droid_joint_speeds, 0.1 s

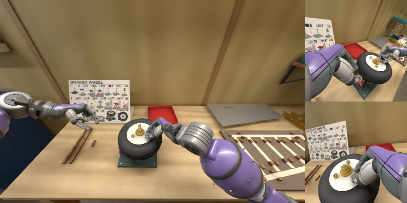R joints 49 31 -40 130 29 -69 80, 453 21 991, 5 72 -70, 100 -7 0, 2, tips 16 35 123, 16 59 124, 6 44 71, -10 40 63. L joints 64 74 -40 97 128 -62 -4, 454 247 1046, -32 -67 -67, -90 43 0, 9, tips 15 -30 125, 15 -64 125, 6 -44 74, -10 -40 66. Torso joints 455. Base. Head 0 34. Camera 164 0 1359, 83 0 -56, 0 -100 0

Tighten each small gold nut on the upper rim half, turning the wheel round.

[0.25, 0.11, 0.04, -0.26, 0.79, 0.11, -0.39, 1.00, -0.001, -0.034, 0.013, -0.007, 0.038, 0.012, 0.000, 0.000, -0.009, 0.000, 0.000, -0.010, 0.00, -0.01, 0.00, -0.01, 0.00, -0.01, 0.00, 0.91, 0.000, 0.000, 0.000, 0.000, 0.000, 0.000, 0.000, 0.000, 0.000, 0.000, 0.000, 0.000, 0.000, 0.000, 0.000, 0.00, 0.00, 0.00]
